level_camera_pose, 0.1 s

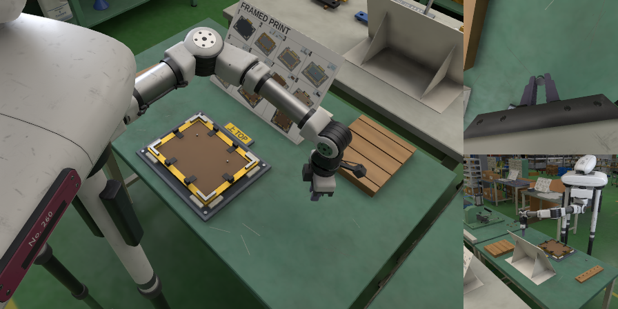R 230 857 524, 0 100 0, -2 0 -100, 17. Base. Camera 931, 1 80 61, 100 -1 0
R557714381500600500498500400017 B500500500

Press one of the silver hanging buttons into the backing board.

R544712389499600500498500400000
